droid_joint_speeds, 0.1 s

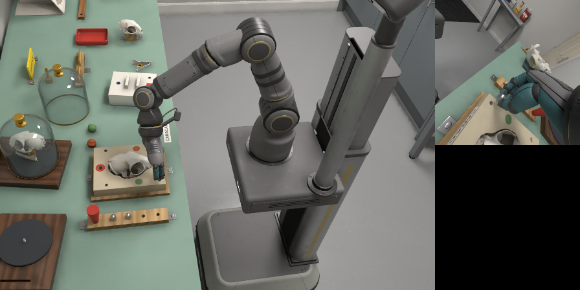R joints 5 16 3 113 43 60 -117, 414 98 84, 1 1 -100, 0 100 1, 6, tips 13 29 104, 20 51 106, 5 45 104. Torso joints 497. Base. Camera 456 855 1079, -17 -64 -75, -98 17 8

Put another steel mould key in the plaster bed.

[0.00, 0.00, 0.00, 0.00, 0.00, 0.00, 0.00, 1.00, 0.000, 0.000, 0.000, 0.000, 0.000, 0.000, 0.000, 0.000, 0.000, 0.000, 0.000, 0.000, 0.00]
